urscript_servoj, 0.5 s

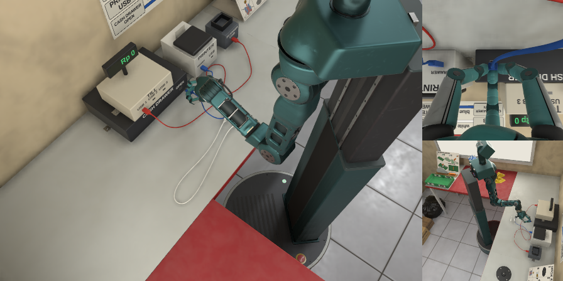R joints 47 -4 114 -33 -82 -51, 339 -350 868, 57 -54 -62, 82 41 39, 6, tips 0 -16 152, 15 9 152, 1 -1 150. Torso joints 689. Base. Camera 306 487 1918, -2 -50 -87, -100 9 -3
servoj([0.8127, -0.0614, 1.9898, -0.5682, -1.4283, -0.8844])
rq_move(245)
set_thumb([0.000, -0.016, 0.152])
set_index([0.015, 0.009, 0.152])
set_middle([0.001, -0.001, 0.150])
set_torso([0.689])
set_base([0.000, 0.000, 0.0000])

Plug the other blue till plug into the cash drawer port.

servoj([0.7929, -0.1274, 1.8809, -0.6520, -1.1600, -0.6589])
rq_move(255)
set_thumb([0.000, -0.002, 0.144])
set_index([-0.002, -0.001, 0.142])
set_middle([0.013, -0.008, 0.140])
